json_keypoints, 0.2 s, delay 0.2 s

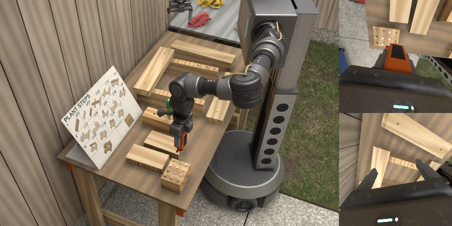R 431 -288 312, 0 0 -100, -97 -23 0, 106. L 422 514 230, 0 0 -100, -47 -88 0, 42. Base. Camera 443 1493 1338, 2 -72 -70, -100 -2 0
{"right": {"points": [431.4, -288.1, 431.6, 492.1, -273.8, 311.4, 369.8, -302.6, 311.9]}, "left": {"points": [421.9, 514.2, 349.5, 407.0, 486.9, 229.6, 436.3, 541.3, 229.5]}, "base": [0.0, 0.0, 0.000]}

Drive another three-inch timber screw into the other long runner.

{"right": {"points": [430.8, -288.5, 431.6, 491.9, -274.2, 311.6, 369.5, -303.0, 311.7]}, "left": {"points": [421.4, 513.5, 345.7, 410.4, 493.4, 225.8, 432.1, 533.7, 225.7]}}
